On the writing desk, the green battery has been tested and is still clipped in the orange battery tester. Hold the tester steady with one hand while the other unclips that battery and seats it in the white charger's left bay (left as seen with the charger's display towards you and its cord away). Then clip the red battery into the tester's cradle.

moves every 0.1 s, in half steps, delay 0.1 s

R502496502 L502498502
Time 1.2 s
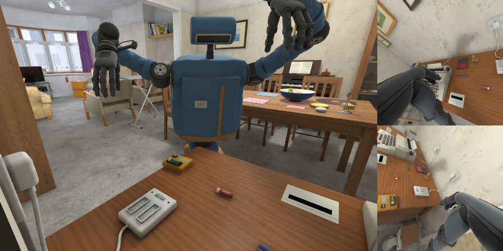C519 R435523410500600500511500401096t517487622i529606624m506607625r482607621e394481503 L563491385500600500489500599096t517513622i529394623m506393625r482393621e624474446

Lm500502500
Lm500519499r501511501
Lm500544486r504542495
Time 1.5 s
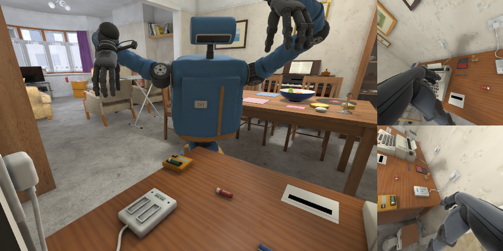C519 R435523410500600500511500401096t517487622i529606624m506607625r482607621e394481503 L563491385500600500489500599096t517513622i529394623m506394625r482393621e624474446

Li500501500m500556464r505563468
Lm500544457r504553450
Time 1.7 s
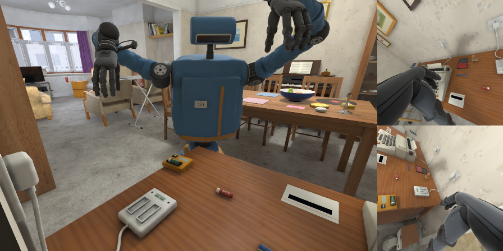C519 R435523410500600500511500401096t517487622i529606624m506607625r482607621e394481503 L563491385500600500489500599087t517513622i529394623m506425618r484420621e624474446

Lm500520467r501527455
hold
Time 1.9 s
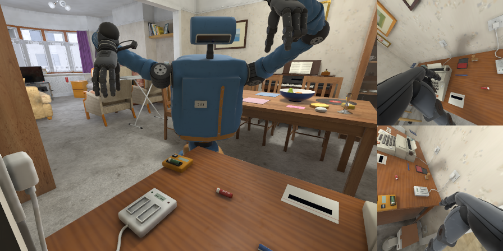C519 R435523410500600500511500401096t517487622i529606624m506607625r482607621e394481503 L563491385500600500489500599072t517513622i529395624m506454587r487459584e624474446

Lm500502493
Lm500500496r500499495
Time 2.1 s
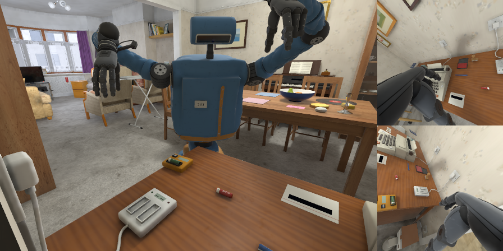C519 R435523410500600500511500401096t517487622i529606624m506607625r482607621e394481503 L563491385500600500489500599071t517513622i529395624m506456579r487461571e624474446

Rm500498500 Lm500500497
Rm500481499r501490501
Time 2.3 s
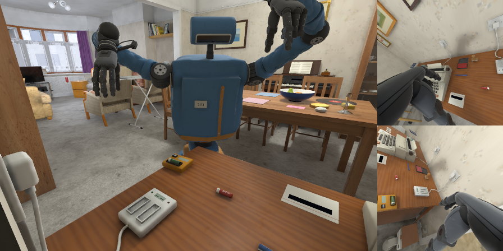C519 R435523410500600500511500401096t517487622i529606624m506607625r482607621e394481503 L563491385500600500489500599071t517513622i529395624m506456576r487460569e624474446

Rm500456486r504458495
Ri500499500m500444464r505436468
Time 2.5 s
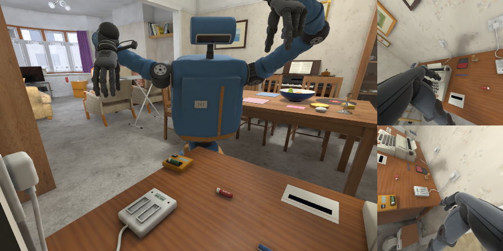C519 R435523410500600500511500401096t517487622i529606624m506596624r483601622e394481503 L563491385500600500489500599071t517513622i529395624m506456575r487460567e624474446

Rm500456457r504447448
Rm500480467r501474453
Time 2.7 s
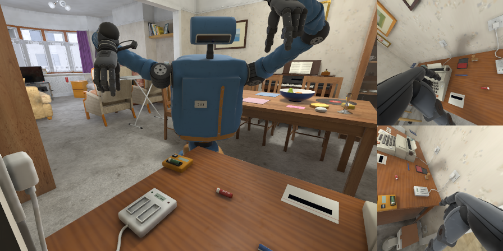C519 R435523410500600500511500401076t517487622i529605624m506555602r487553605e394481503 L563491385500600500489500599071t517513622i529395624m506456575r487460567e624474446

Rr500496474
Rm500498493r500500492
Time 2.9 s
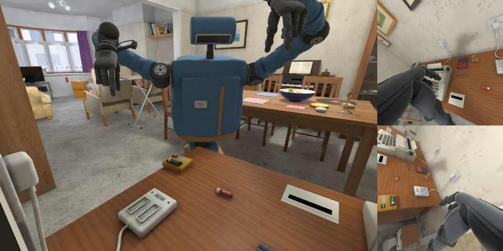C519 R435523410500600500511500401071t517487622i529605624m506544581r487540572e394481503 L563491385500600500489500599071t517513622i529395624m506456575r487460567e624474446

Ri500499501m500500496r500500497
R504500502498494496500t500506502i499489502m500500497 L498500504500502502500
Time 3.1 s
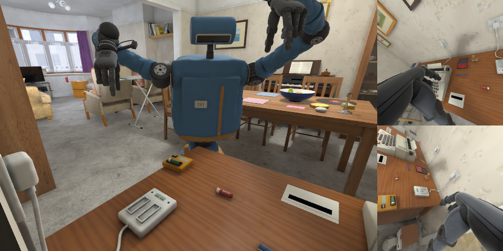C519 R435523410500600500511500401071t517487622i529605624m506544577r487540568e394481503 L563491385500600500489500599071t517513622i529395624m506456575r487460567e624474446

R508502500499488488500t500511502i498483500 L492506504500502504500
R518506497499474482500t500512502i499486499 L480518505502504508500
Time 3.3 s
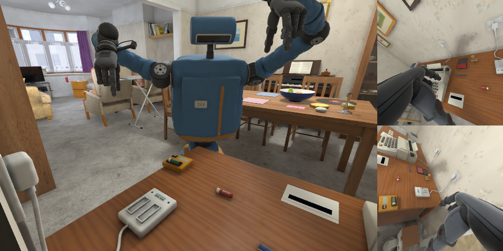C519 R436524410503600500514499401066t517489623i528599625m506544575r487540567e394482503 L563491385499600500490500599071t517513622i529395624m506456575r487460567e624474446

R530510491497458482500t500511500i499490493 L468530507503510512500
R539514490493448484500t500510494i499490486 L458542506503512516500
